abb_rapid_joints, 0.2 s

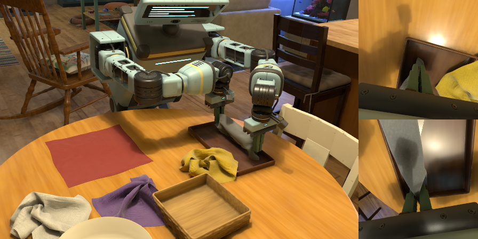R joints 123 2 -88 99 88 -88 97, 410 92 54, 1 7 -100, 0 -100 -7, 7. L joints 127 10 -96 57 93 -90 46, 648 90 54, 0 7 -100, -1 -100 -7, 3. Torso joints 294. Base. Camera 1411 -721 717, -75 47 -47, 51 86 5
T_ROB_R: MoveAbsJ [122.9,1.6,-88.2,98.7,88.1,-87.8,97.2], vmax, fine, tool0;
T_ROB_R: g_MoveTo 7.2;
T_ROB_L: MoveAbsJ [127.5,9.6,-96.0,56.6,92.9,-90.1,46.4], vmax, fine, tool0;
T_ROB_L: g_MoveTo 3.0;
Set_torso [293.6];
Set_base [0.0,0.0,0.0];

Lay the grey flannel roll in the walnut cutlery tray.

T_ROB_R: MoveAbsJ [122.1,3.8,-88.3,101.2,86.7,-86.4,97.5], vmax, fine, tool0;
T_ROB_R: g_MoveTo 5.0;
T_ROB_L: MoveAbsJ [127.1,8.0,-96.4,55.5,92.2,-90.0,46.9], vmax, fine, tool0;
T_ROB_L: g_MoveTo 1.2;
